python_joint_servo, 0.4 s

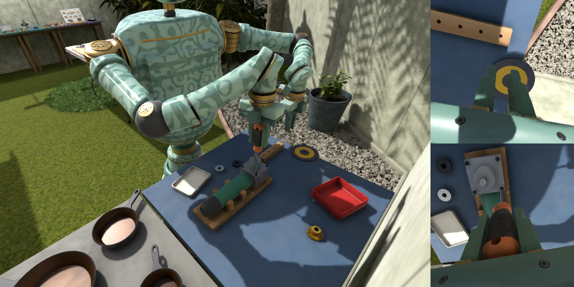R joints 79 2 -64 82 126 -147 -151, 474 22 209, 1 -2 -100, 98 21 1, 30. L joints 77 64 -83 121 109 -103 96, 394 281 114, 0 -1 -100, -11 99 -1, 17. Torso joints 345. Base. Camera 839 -375 585, -67 45 -58, 59 81 -5
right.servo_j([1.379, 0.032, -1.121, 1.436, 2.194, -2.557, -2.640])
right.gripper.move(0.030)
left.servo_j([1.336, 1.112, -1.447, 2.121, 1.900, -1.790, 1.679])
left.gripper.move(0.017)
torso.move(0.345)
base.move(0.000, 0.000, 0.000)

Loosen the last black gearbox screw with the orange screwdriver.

right.servo_j([1.392, 0.026, -1.106, 1.429, 2.240, -2.600, -2.768])
right.gripper.move(0.000)
